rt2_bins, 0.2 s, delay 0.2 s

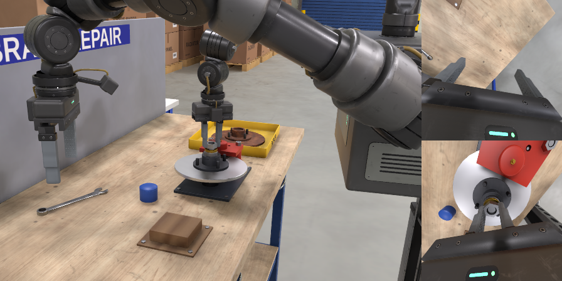R 473 -250 141, 0 0 -100, -87 -49 0, 29. L 620 312 270, 0 0 -100, -27 96 0, 110. Base. Camera 234 946 544, 19 -93 -31, -98 -21 3

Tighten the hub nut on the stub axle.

0 128 128 128 128 128 45 255 128 128 128 128 128 128 0 128 128 128
